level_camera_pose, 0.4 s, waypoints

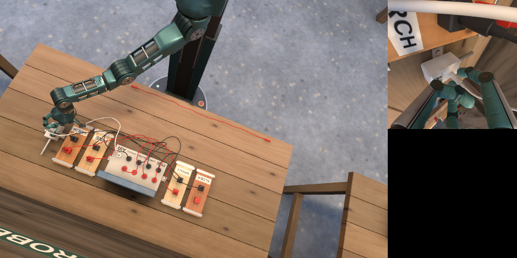R -484 1140 291, -58 65 -49, -51 -76 -41, 30, tips 0 29 106, 17 10 152, -17 10 152. Base. Camera 1194, 15 95 27, 99 -16 0
R379785323442565451449424459030t500500500i500500500m500500500 B500500500

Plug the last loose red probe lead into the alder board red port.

R379785323442565451449424459029m500500499
